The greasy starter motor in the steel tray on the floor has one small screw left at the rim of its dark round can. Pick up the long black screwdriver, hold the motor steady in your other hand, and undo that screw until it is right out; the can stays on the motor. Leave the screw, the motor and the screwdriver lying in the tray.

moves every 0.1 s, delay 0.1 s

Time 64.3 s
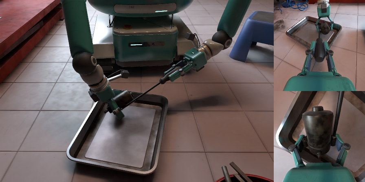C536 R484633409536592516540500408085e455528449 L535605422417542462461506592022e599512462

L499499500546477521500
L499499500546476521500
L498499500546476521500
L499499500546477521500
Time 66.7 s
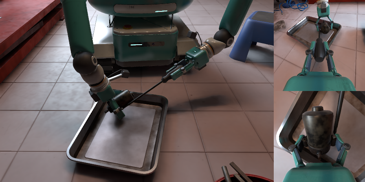C536 R485633409536592516541500409085e455527449 L537604422417542463471526592022e600511463

L500498500454523478500
L500498500454523478500
L500498501454524479500
L500498500454524479500
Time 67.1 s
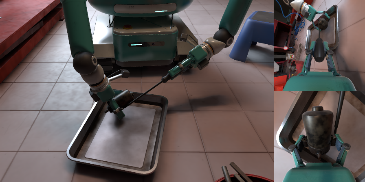C536 R485633409536592516541500409085e455527449 L537604422418542462517582555022e600511463

L500499500453524479500
L500498500453524478500
L500498501454523478500
L500498500454523479500
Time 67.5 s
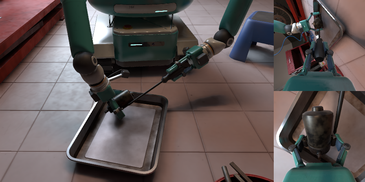C536 R485633409536592516541500409085e455527449 L537604422418542463551584482022e600511463

L500498500456523480500
L499499500466518484500
L498499500478511490500
L498499499489505495500
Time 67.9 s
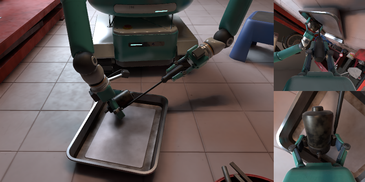C536 R485633409536592516541500409085e455527449 L537604422417543463555544429022e600511463

L497499498
L496500498
L496501499
hold
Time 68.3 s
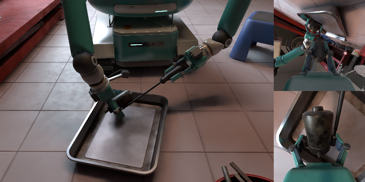C536 R485633409536592516540500409085e455527449 L535605422418542462554538425022e599512462

hold
hold
L499499500519491509500
L499499500537481517500
L498499500544477520500
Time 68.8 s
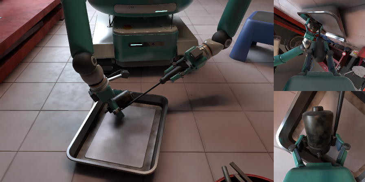C536 R485634409536592516540500408085e455528449 L535605422417542463555548432022e599512462

L498498500545477521500
L499499500546477521500
L499499500546477521500
L499499500546476521500
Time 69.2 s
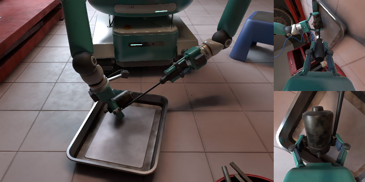C536 R485634409536592516540500408085e455528449 L535605422417542463547588497022e599512462

L498499500546476521500
L499499500546476521500
L499499500546477521500
L499499500546477521500
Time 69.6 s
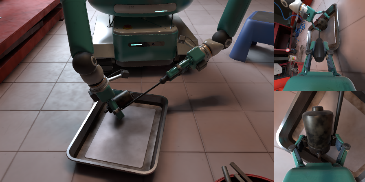C536 R484634409536592516540500408085e455528449 L535605422417542463509575565022e599512462

L498499500546476521500
L498499500546476521500
L499499500546476521500
L499499500545476521500
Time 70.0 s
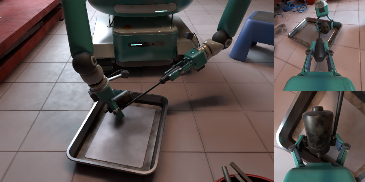C536 R484633409536592516540500408085e455528449 L535605422417542463466515593022e599512462

L499499500546476521500
L499499500546477521500
L499499500546477521500
L498499500546476521500
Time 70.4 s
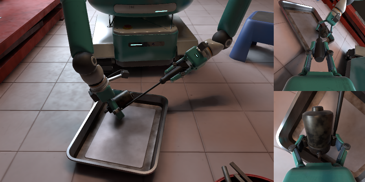C536 R485634409536592516540500408085e455528449 L535605422417542463444445562022e599512462

L498499500546476521500
L499499500546477521500
L499499500546477521500
L498499500546477521500
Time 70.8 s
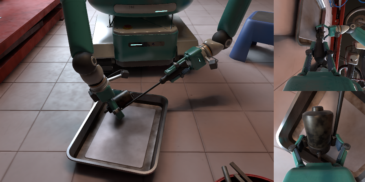C536 R484634409536592516540500408085e455528449 L535605421417542463458410493022e599512462

L499498501542479519500
L502497502521489509500
L506495503496502498500
L506496503474514488500
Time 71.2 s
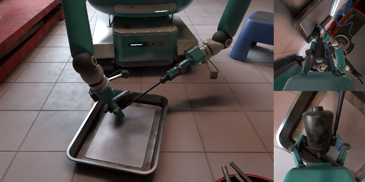C536 R485633409536592516541500409085e455528449 L536605422418542462487421440022e599512462

L502497501460520482500
L500498500455523479500
L500498500454524479500
L500498500454524479500
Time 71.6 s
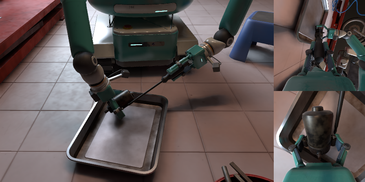C536 R485633409536592516541500409085e455527449 L537604422418543463458410491022e600511463

L500498501454524479500
L500498501453524479500
L500498500453524479500
L500499500454523479500
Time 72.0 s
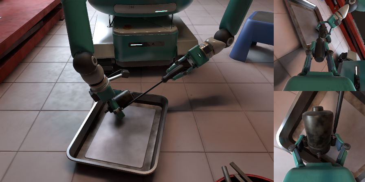C536 R485633409536592516541500409085e455527449 L537604423417542463444446562022e600511463

L500498500454523479500
L500498500453524479500
L500498500453524479500
L500498500454524478500
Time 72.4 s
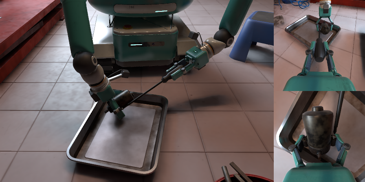C536 R485633409536592516541500409085e455527449 L537604422417542463467517593022e600511463

L500498501454523478500
L500498500454524479500
L500499500454524479500
L500498500453524479500
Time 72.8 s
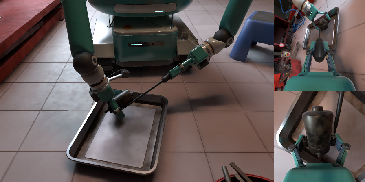C536 R485633409536592516541500409085e455527449 L537604423417542463511577563022e600511463

L500498501453524479500
L500498500454523479500
L500498500454523479500
L500498500454524478500
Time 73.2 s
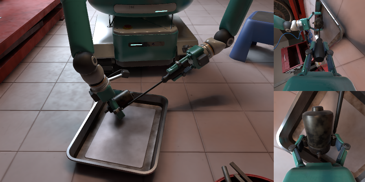C536 R485633409536592516541500409085e455527449 L537604422417542463548587492022e601511463

L500498500455523479500
L499498500465517484500
L498499500478511490500
L497499499490506495500
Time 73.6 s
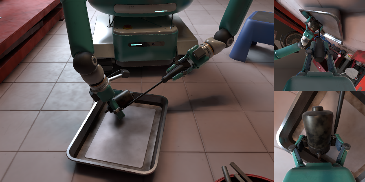C536 R485633409536592516541500409085e455527449 L537604422418542462555547431022e600511463

L497500498
L497500499499500500500
L496500499
hold
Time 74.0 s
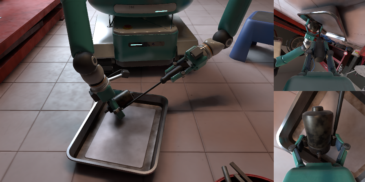C536 R485633409536592516541500409085e455527449 L536605422417542463553538424022e599512462

hold
hold
L499499500519490509500
L499499500537481517500
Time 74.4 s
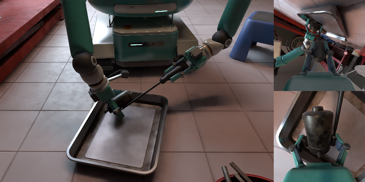C536 R485633409536592516540500408085e455528449 L535605422417542463554540426022e599512462

L499499500545477521500
L499499499546477521500
L499499500546477521500
L498499500546476521500
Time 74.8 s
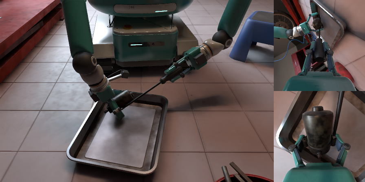C536 R485634409536592516540500408085e455528449 L535605422417542463549586488022e599512462

L498499500546476521500
L499499500546477521500
L499499500546477521500
L499499500546477521500
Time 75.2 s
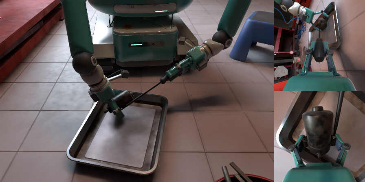C536 R485634409536592516540500408085e455528449 L535605422417542463514580558022e599512462

L498499500546476521500
L498499500546476521500
L499499500546477521500
L499499500545477521500
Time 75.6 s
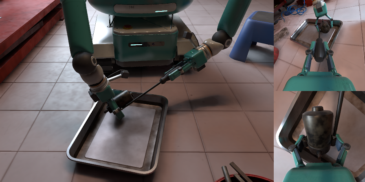C536 R484634409536592516540500408085e455528449 L535605422417542462470524592022e599512462

L498499500546477521500
L498499500546477521500
L499499500546477521500
L499499500546477521500
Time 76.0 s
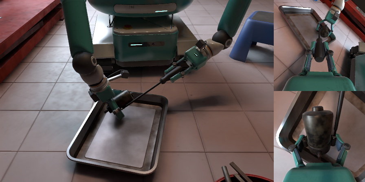C536 R484634409536592516540500408085e454528449 L535605422417542462445453569022e599512462

L498499500546477521500
L498499500546476521500
L498499501546477521500
L499499500546477521500
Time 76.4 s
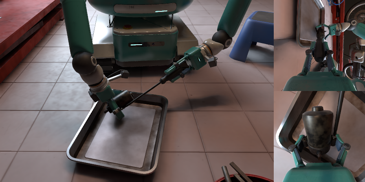C536 R484633409536592516540500408085e454528449 L535605422417542462454411502022e599512462

L499499500546477521500
L499498500542479519500
L502497502521489509500
L506495503496502498500
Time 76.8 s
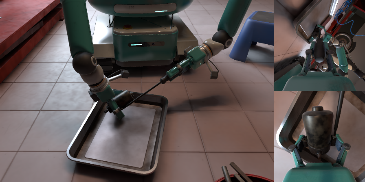C536 R485634409536592516540500408085e455528449 L536605422417542463487421440022e599512462

L506495503474514488500
L502497501460520482500
L500498500455523480500
L500498500454524479500
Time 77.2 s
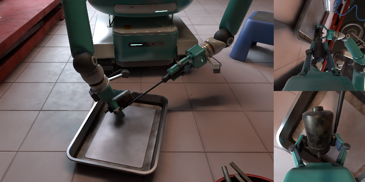C536 R485633409536592516541500409085e455527449 L537604423418542462462409482022e601511463

L500498500454524479500
L499498501454524479500
L500498500453524479500
L500498500453523479500
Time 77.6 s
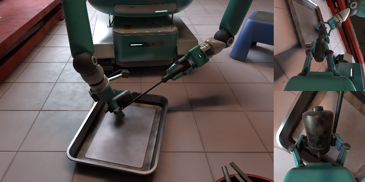C536 R485633409536592516541500409085e455527449 L537604423417542463444438555022e600511463

L500499500454523479500
L500499501454524479500
L500498500453524478500
L500498500453524478500
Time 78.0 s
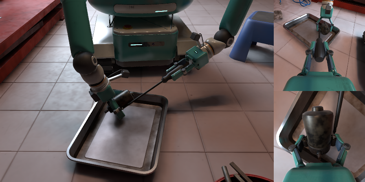C536 R485633409536592516541500409085e455527449 L537604423417542463462507592022e601511463

L500498500454524479500
L500498500454524479500
L500498500454523479500
L500498500454523479500
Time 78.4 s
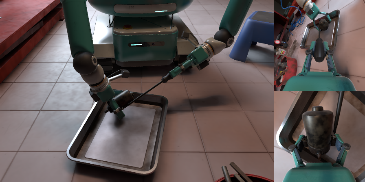C536 R485633409536592516541500409085e455527449 L537604422417542463506572569022e600511463

L500498500453524479500
L500498501453524478500
L500498501454524478500
L500498500454524479500
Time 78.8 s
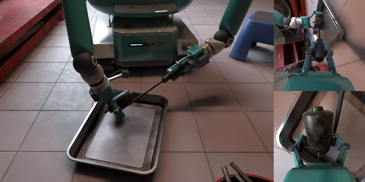C536 R485633409536592516541500409085e455527449 L537604423418542463545589501022e601511463

L500498500454524479500
L500498500455522480500
L499498500466517484500
L499499500478511490500
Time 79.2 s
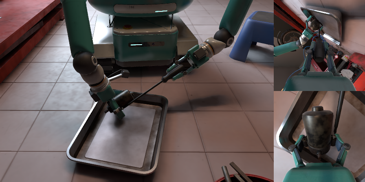C536 R485633409536592516541500409085e455527449 L537604422417542462556551435022e601511463

L498499499489506495500
L497500498
L496500498
L496500499
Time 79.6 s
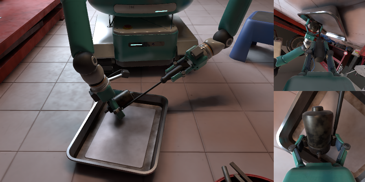C536 R485633409536592516541500409085e455527449 L536604422417542463553538424022e600511462

hold
L498499500
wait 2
L499499500519490509500
L499499500537481517500
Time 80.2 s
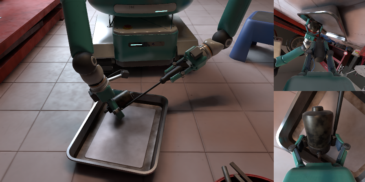C536 R484633409536592516540500408085e455528449 L535605422417542463553538424022e599512462

L499499500545477521500
L499499500545477521500
L499499500546477521500
L499499500546476521500
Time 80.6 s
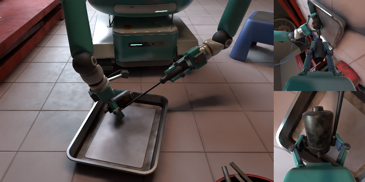C536 R485633409536592516540500408085e455528449 L536605422417542463554579470022e599512462

L498499500546476521500
L499499499546477521500
L499499500546477521500
L498499500546476521500
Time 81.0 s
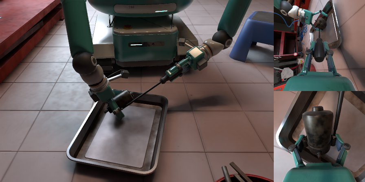C536 R484634409536592516540500408085e455528449 L536605422417542463520584551022e599512462

L498499500546476521500
L499499500546477521500
L499499500546477521500
L499499500546477521500
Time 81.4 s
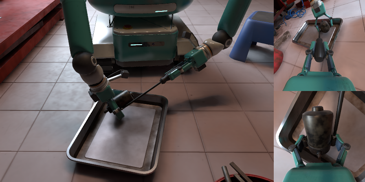C536 R484634409536592516540500408085e455528449 L536605422417542463475532591022e599512462

L498499500546477521500
L498499500546477521500
L498499500546477521500
L499499501546477521500
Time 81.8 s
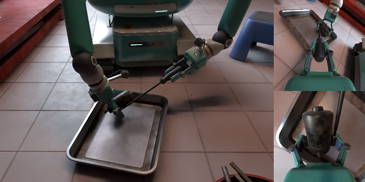C536 R484634409536592516540500408085e454528449 L536605422417542463446461575022e599512462

L498499501546477521500
L498499500546477521500
L498499500546477521500
L498499500546477521500
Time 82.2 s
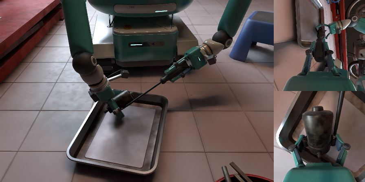C536 R484634409536592516540500408085e454528449 L536605422417542463451414512022e599512462

L498499501546476521500
L499498501542479519500
L503497502521490509500
L506495503496502498500
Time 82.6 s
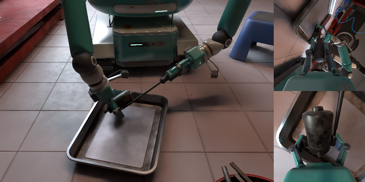C536 R484634409536592516540500408085e455528449 L536605422417542462485419443022e599512462

L505496502474513488500
L502497501460520482500
L500498500455523480500
L500498500454524479500
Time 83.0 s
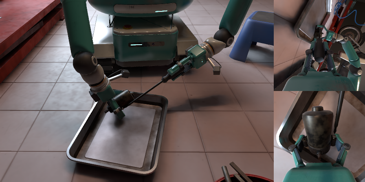C536 R485633409536592516541500409085e455527449 L537604422418543462466410472022e601511463

L500498500454524479500
L500498500453524479500
L500498500453524479500
L500498501454523479500
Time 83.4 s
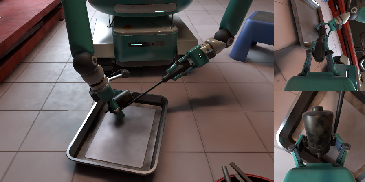C536 R485633409536592516541500409085e455527449 L537604422417542463444432547022e601511463

L500498501454523478500
L500498500453524478500
L500498500453524479500
L500498500454524479500
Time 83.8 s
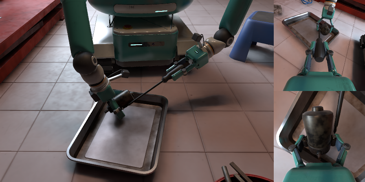C536 R485633409536592516541500409085e455527449 L537604423418543462458498591022e601511463

L500498500454524479500
L500498500454524479500
L500499500454523479500
L500498500453523479500
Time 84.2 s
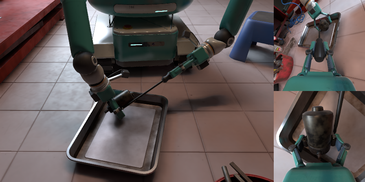C536 R485633409536592516541500409085e455527449 L537604422417542463500566576022e601511463

L500498501453524478500
L500498501454524478500
L500498500454524479500
L500498500454524479500
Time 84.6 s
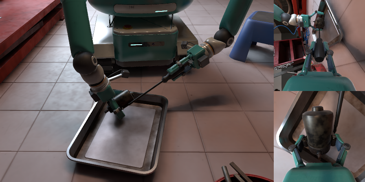C536 R485633409536592516541500409085e455527449 L537604423417542463542590511022e601511463

L500498500453523479500
L500498500455522480500
L499499500466517484500
L499499499478511489500
